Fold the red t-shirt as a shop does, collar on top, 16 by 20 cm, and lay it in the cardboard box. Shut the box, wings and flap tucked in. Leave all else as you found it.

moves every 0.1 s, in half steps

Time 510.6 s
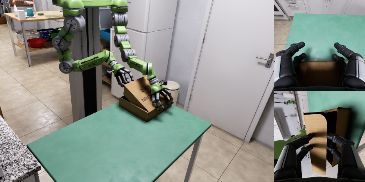C529 R496652551564549441464587534033t518476647i518525647m482526647r482473647e383647594 L557668515550573454433500426079t519548647i518452647m482452646r482548647e493626614

R509494487513500515500m500498500r500500501 L499502501503500503500
R511498485512502517500i500498500 L497504503
R512502484510502515500i500497500r500500501
R514504485510502512500i500496499m500496499r500500501 Lr500501500
R514508485509502511500i500494499m500494499 L495508506504504501500
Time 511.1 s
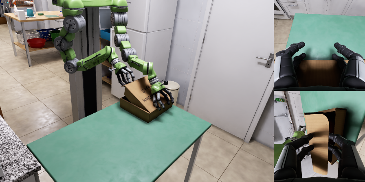C529 R498650549560561447456579542036t518476647i518529648m482529648r482476645e393647595 L557667515550574455434499425079t519548647i518452647m482452646r482547647e494625613

R516512485506502511500i500493498m500492498
R518516484506502511500i500491498m500491498r500498503 Lr500502499
R516518482505504510500i500490498m500489498
R516520482505504510500i500488497m500488497r500497504
R518520484i500487497m500486497r500496505
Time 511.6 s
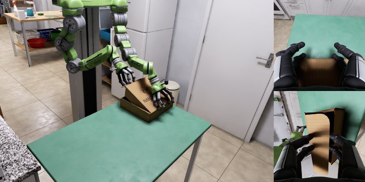C529 R499651548557565449453576544036t518477646i518530648m482530648r482478644e397647594 L558667514551573455434499425079t519548647i518452647m482452647r482547647e494624612

Ri500486496m500485496
Rt500498502i500485497m500484496r500495506 Lr500503498
Ri500484496m500483496
Rt500498501i500484496r500495506 L490518507
Rt500498501i500484496m500483496r500495506
